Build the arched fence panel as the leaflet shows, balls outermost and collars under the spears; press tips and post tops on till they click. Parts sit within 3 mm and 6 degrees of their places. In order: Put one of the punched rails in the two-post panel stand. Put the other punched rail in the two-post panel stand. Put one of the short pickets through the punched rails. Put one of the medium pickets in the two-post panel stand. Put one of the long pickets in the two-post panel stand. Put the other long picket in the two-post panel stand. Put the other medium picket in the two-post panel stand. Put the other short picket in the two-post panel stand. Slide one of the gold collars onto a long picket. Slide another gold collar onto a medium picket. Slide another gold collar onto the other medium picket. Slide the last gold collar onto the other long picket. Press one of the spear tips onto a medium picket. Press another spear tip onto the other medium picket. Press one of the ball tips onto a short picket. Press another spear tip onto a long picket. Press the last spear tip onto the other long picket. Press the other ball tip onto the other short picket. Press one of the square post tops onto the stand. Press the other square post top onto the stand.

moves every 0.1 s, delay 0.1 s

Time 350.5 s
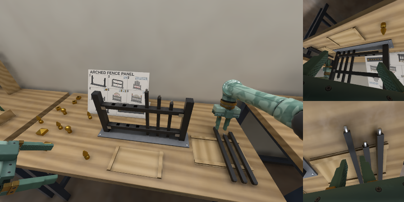C536 R594620363496597475599501487028e609553307 L430587299555571544438500578110e369547210 E486536

R499521494
R499522494500499500500
R499520495
R499518495
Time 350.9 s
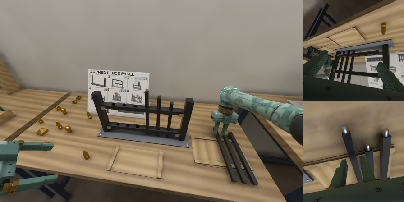C536 R593628361496597475599500488028e608557306 L430587299555571544438500578110e368547210 E486536

R500514496e499502500
Re499499501
R500500499
hold
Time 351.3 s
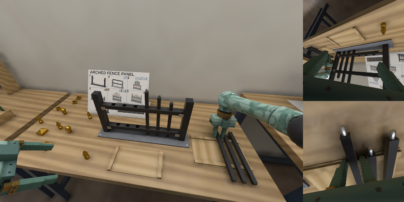C536 R593633360496597475599501488028e608558306 L430587299555571544438500578110e369547210 E486536

hold
R500500500500500500472
hold
hold
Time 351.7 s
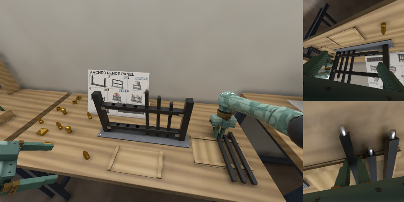C536 R593633360496597475599501488015e608558306 L430587299555571544438500578110e369547210 E486536

hold
R500492499
R500478500
R501466500
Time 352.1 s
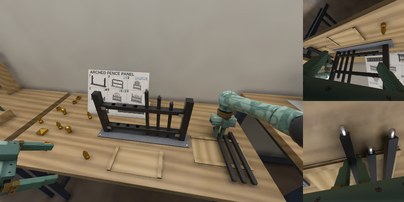C536 R593631360497597475599500488015e608558305 L430587299555571544438500578110e369547210 E486536

R500462499499500500500
R500471499
R499485500
hold
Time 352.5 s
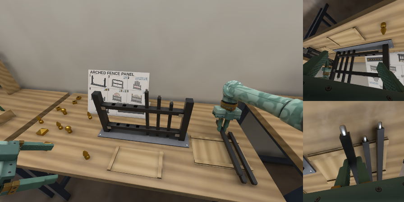C536 R593619360497597475599500488015e612552304 L430587299555571544438500578110e369547210 E486536

R500499499
hold
R495493496501500500500
R486481490504500499500
R477470484508500499500
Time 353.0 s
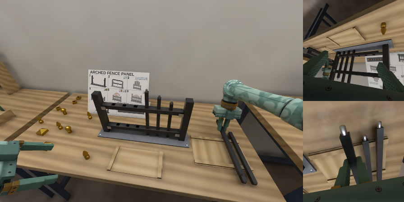C536 R592618359497597476599500488015e613552304 L430587299555571544438500578110e368547210 E486536

R472463481510500499500
R468460479510500499500
R467459480510500499500
R467459480510500499500
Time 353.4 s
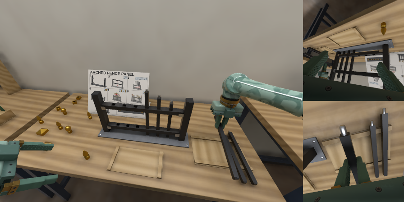C536 R581604352499600491599500488015e621546296 L430587299555571544438500578110e368547210 E486536

R467459481511500499500
R466459482512500498500
R464460483512500498500
R463460484512500499500e491481510
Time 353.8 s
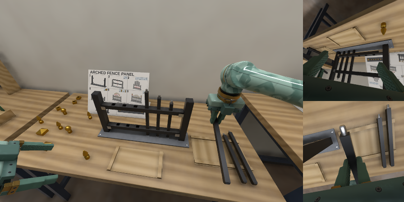C536 R568587344501600508599500488015e623540294 L430587299555571544438500578110e368547210 E486536

R463460485512500499500
R462459486513500498500
R460460489514500498500
R459460492515499498500
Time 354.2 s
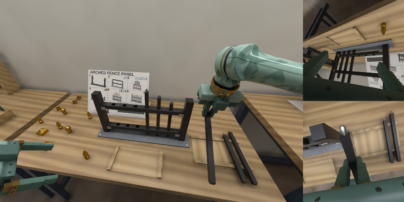C536 R552570337503596527599500487015e618532300 L430587299555571544438500578110e368547210 E486536

R459461495516499498500
R458462499517500498500
R456463504517500497500
R455464510518500497500
